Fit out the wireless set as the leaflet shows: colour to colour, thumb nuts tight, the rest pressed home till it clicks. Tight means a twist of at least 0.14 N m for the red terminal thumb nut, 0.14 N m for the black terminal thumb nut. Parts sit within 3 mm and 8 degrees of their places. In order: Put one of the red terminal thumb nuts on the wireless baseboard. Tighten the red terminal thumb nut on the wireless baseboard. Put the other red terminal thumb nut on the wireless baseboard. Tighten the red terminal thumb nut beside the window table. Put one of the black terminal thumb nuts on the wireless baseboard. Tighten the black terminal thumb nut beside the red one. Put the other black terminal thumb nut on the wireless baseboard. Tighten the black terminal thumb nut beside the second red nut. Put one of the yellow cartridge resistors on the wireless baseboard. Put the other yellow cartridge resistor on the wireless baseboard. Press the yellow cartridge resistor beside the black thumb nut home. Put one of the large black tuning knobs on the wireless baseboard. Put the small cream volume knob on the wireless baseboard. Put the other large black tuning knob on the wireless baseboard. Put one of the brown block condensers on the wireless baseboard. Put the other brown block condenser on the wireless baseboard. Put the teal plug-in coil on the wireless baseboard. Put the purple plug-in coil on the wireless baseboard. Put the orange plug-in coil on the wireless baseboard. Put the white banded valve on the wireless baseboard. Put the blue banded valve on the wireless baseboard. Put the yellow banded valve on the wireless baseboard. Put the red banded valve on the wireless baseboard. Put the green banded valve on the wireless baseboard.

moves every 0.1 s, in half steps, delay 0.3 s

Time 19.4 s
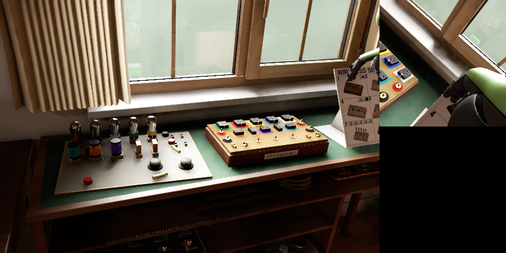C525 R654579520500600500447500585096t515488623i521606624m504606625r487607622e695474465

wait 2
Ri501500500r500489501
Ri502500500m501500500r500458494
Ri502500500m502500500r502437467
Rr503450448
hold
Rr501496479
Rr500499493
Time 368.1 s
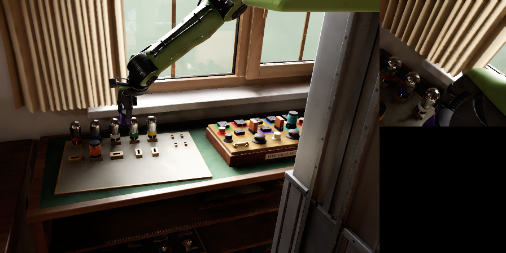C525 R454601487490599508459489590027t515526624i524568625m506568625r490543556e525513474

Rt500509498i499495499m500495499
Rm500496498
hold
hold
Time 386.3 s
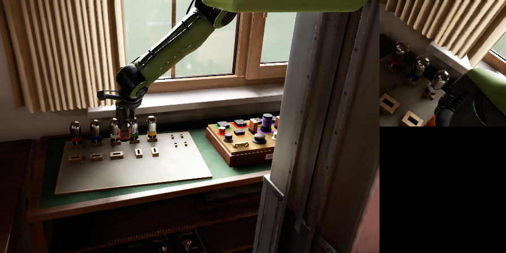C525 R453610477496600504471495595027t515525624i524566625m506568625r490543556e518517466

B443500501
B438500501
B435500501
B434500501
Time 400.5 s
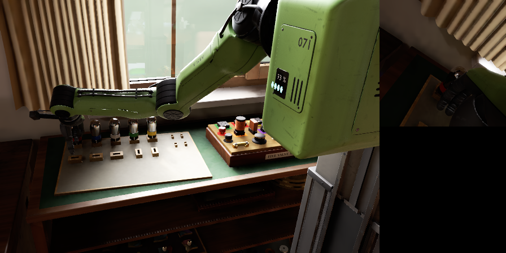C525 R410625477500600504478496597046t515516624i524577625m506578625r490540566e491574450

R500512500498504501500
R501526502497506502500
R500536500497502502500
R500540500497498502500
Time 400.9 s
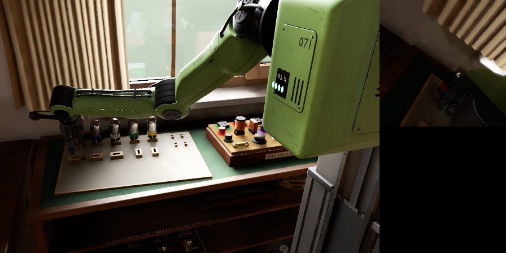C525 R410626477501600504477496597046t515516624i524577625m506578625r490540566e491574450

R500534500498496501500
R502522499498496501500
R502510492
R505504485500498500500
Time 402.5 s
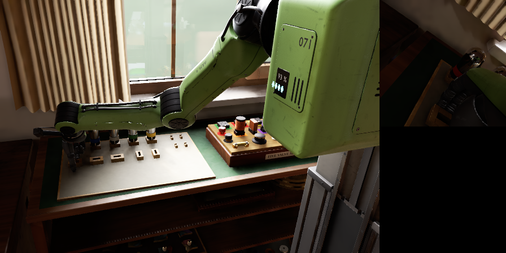C525 R413636469500600499474501596047t515516624i524578626m506579626r490540566e494579447

R500470500504500502500
R506448506508502505500
R515432519513504509500i500501500m500501500
R527430535517506508500
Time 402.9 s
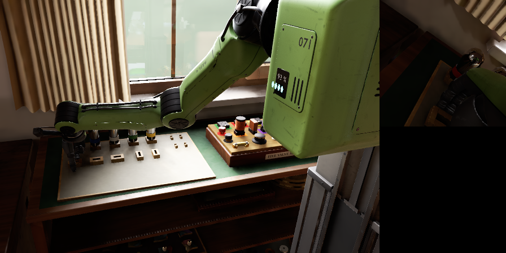C525 R413635469500600499474500596046t515516624i524577626m507578626r490540566e495579447

R539436549520508506500t500499500i500503500m500503500
R544446557523508502500
R549454561523508499500
R552462566525508498500
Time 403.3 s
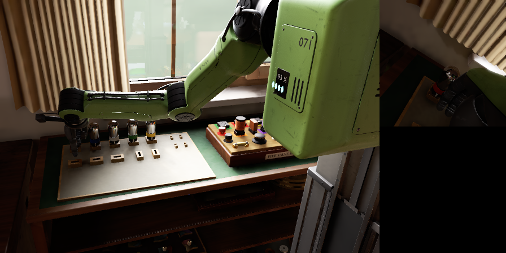C525 R416622473495599509476490597044t515516624i524576625m506576625r490540566e499576455

R554470570525508498500
R553482568526506500500
R548492560522502500500
R534504542516498502500
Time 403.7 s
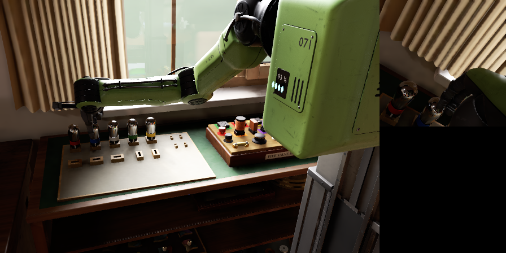C525 R426611487495596527482473595047t515515624i524578625m506578625r490540566e506568467

R519512526
R508510512503498501500
hold
hold
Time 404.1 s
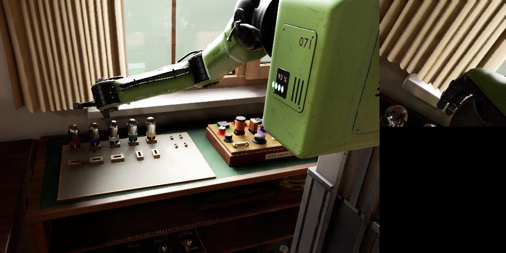C525 R436609500494591542484458589047t515515624i524578625m506578625r490540566e513560476

R501512502498500501500
R500524507496500500500
R499534513494498502500
R497536514494498502500t500504500i500496500m500496500
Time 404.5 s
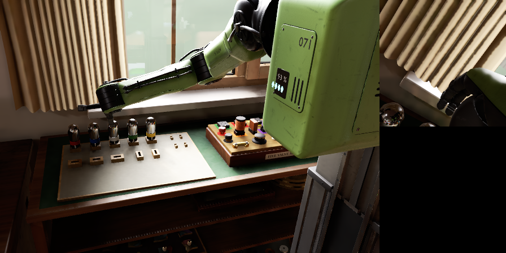C525 R437610502494590543483457589047t515515624i524578625m506578625r490540566e515559477

R499530513494498499500t500511500i500489500m500489500
R498522508t501505500i500499500m500499500
R498510504498500501500t500501500i500499500m500499500
Rt500501500i499499500m500498500
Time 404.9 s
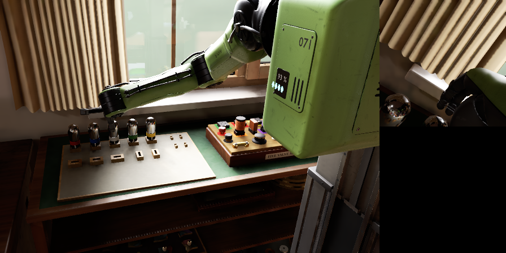C525 R437617504492592539483461590046t515516624i524578625m506577625r490540566e515561476

Rt501508499i499495500m500494499r500501498
Rt501513497i499493499m500492498r500500497
Rt501514497r500500497
Rt501514497i500493499m500492498r500500497
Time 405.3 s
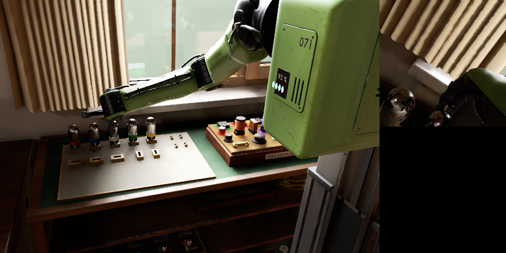C525 R437620505493593537483462591037t515521624i524573625m506573625r490540566e515562475

Rr500500497
Rr500500497
R500498500i499494499r500501497
R500490500503500501500
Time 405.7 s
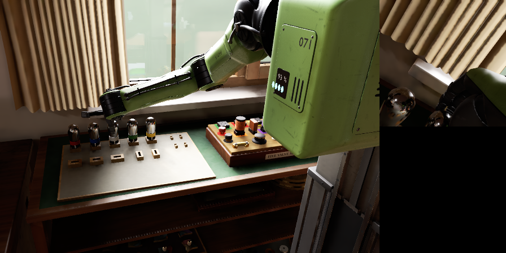C525 R437620505492593537483462591034t515523624i524571625m507572625r490540562e515562475

R501478497504500500500r500501497
R499470498506502498500
R498462497506504498500
R495446489508504497500r500501499
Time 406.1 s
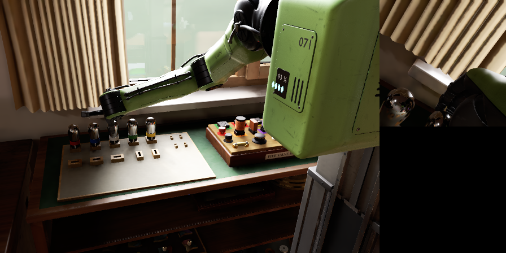C525 R437619505492592537483462591033t515522624i524571625m507571625r490541559e515562475

R490434478509504496500
R485434455503502498500
R482444438497500499500
R483464437492496498500
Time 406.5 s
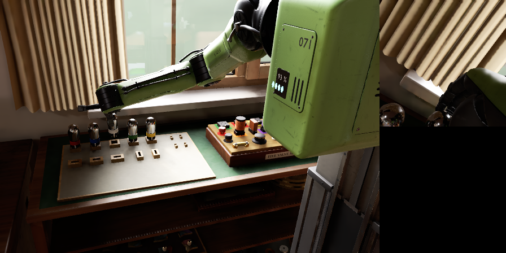C525 R436610504494590542484457589033t515522624i524571625m507571625r490542556e514559477

R485484448490496499500
R492496469
R498500489497498499500
hold
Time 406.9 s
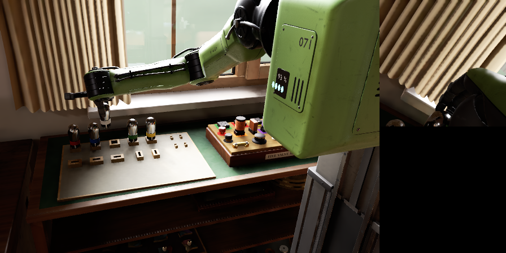C525 R433599493495591541483458589033t515522624i524571625m507571625r490542556e509559475

hold
hold
B497500500
B491500500
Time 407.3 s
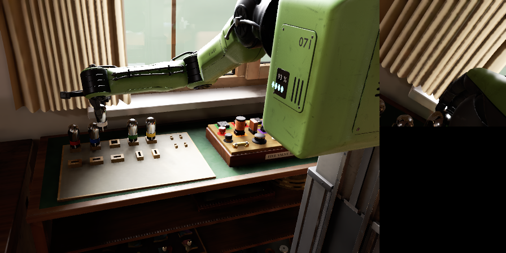C525 R432598489495592539482461590033t515522624i524571625m507571625r490542556e508561474

B484500500
B478500500
B472500501
B466500501
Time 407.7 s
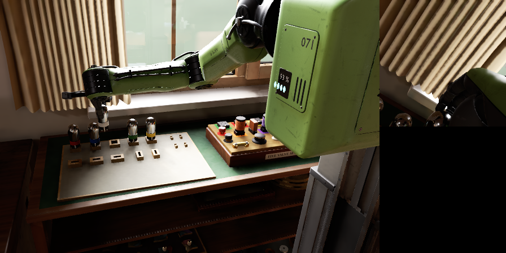C525 R433599489495592539482461590033t515522624i524571625m507571625r490542556e510561474

B461500501
B456500500
B450500500
B445500501
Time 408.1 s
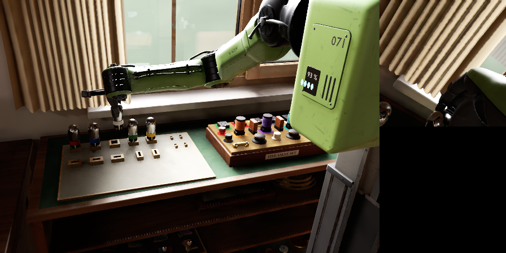C525 R446599493495592539482461590033t515522624i524571625m507571625r490542556e521561478

B441500501
B438500501
B435500501
B433500501
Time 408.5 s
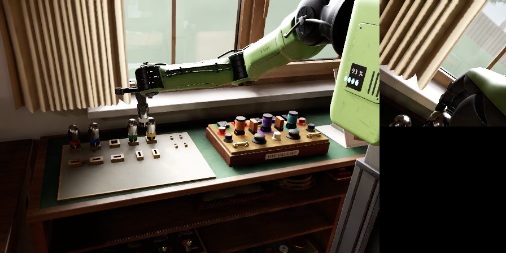C525 R467599501495592539482461590033t515522624i524571625m507571625r490542556e541561485

B430500501
B428500501
B428500501
B428500501
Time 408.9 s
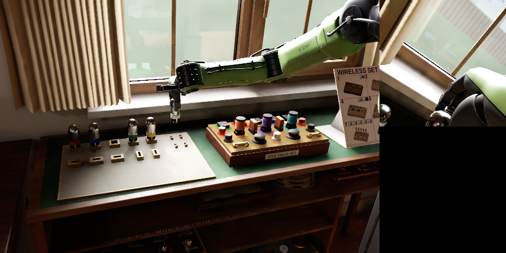C525 R494599510495592539481461590033t515522624i524571625m507571625r490542556e567561494

B427500501
B428500501
B430500501
B431500501
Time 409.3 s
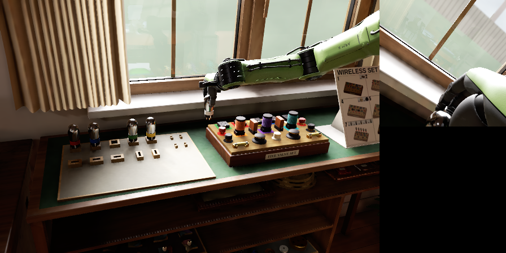C525 R524599520495592539481461590033t515522624i524571625m507571625r490542556e597561504

B434500501
B437500501
B441500501
B445500501
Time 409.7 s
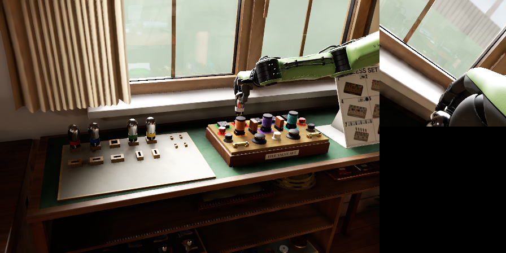C525 R552598530494592539481461590033t515522624i524571625m507571625r490542556e626561514

B449500501
B454500501
B459500501
B464500500
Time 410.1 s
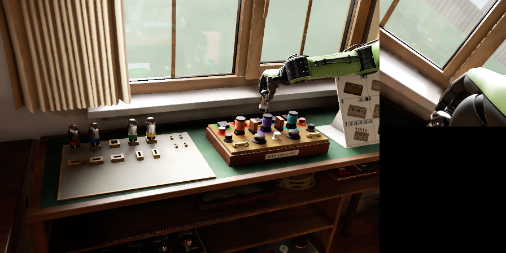C525 R576598538494592539481461590033t515522624i524571625m507571625r490542556e650561523

B470500500
B477500500
B483500501
B489500500
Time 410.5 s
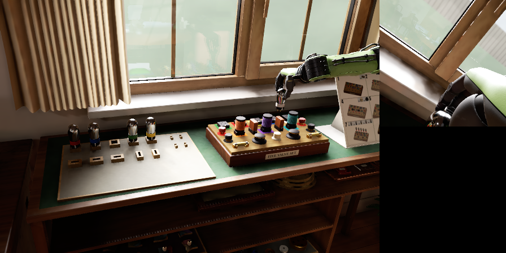C525 R592598544494592538480461590033t515522624i524571625m507571625r490542556e668561529

hold
hold
hold
hold
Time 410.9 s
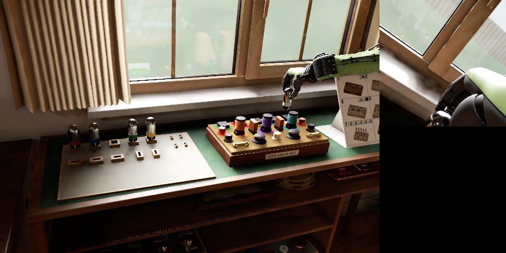C525 R598598546494592538480461590033t515522624i524571625m507571625r490542556e675561532

hold
R514506503501504502500
R522516505501506502500
R519526504499506503500
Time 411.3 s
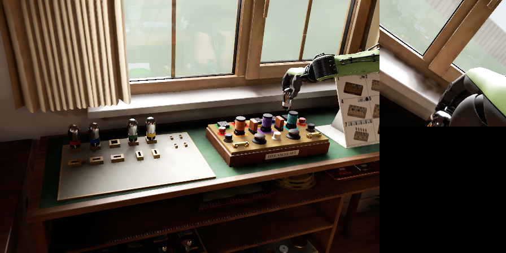C525 R598599546494592539480461590033t515522624i524571625m507571625r490542556e675561532

R511530503497502502500
R503520501
R500506500498500501500
hold
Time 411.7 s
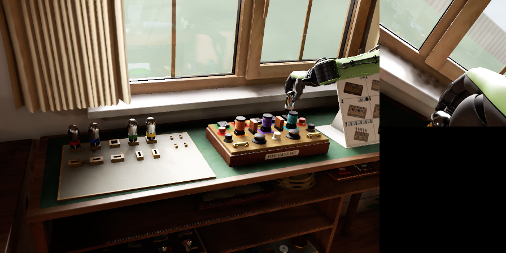C525 R602603547494592539484461591033t515522624i524571625m507571625r490542556e677561532

hold
R500500500
R500502500499498498500
R500506500
R500508500
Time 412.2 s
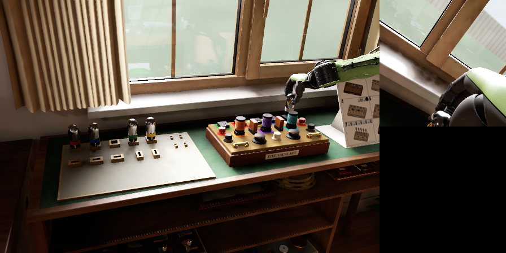C525 R602605547494592538485462591033t515522624i524571625m507571625r490542556e678562532

R501508502498500501500
R501508502
R500506500
hold
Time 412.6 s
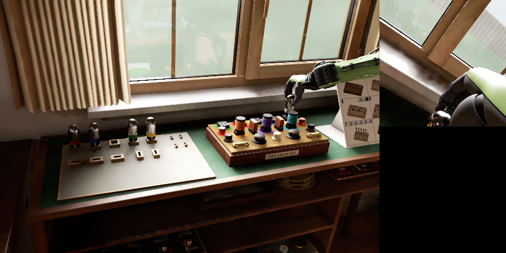C525 R602606547494593537484462591033t515522624i524571625m507571625r490542556e678563532

hold
hold
R502504499t502521495i499490498m499490497
R500508500498500501500t503524493i499488497m499488496r500501500
R500510500t503526493i498487497m499487496
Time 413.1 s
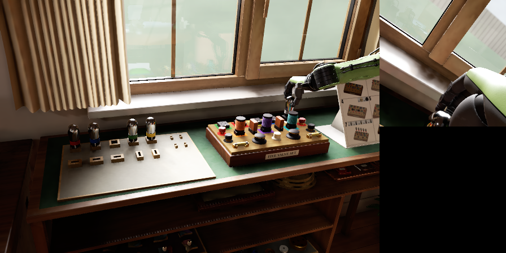C525 R602607547494593537484463591033t515522624i524571625m507571625r490542556e679563532

R500508500
R500508500m500487496
R500508500
hold
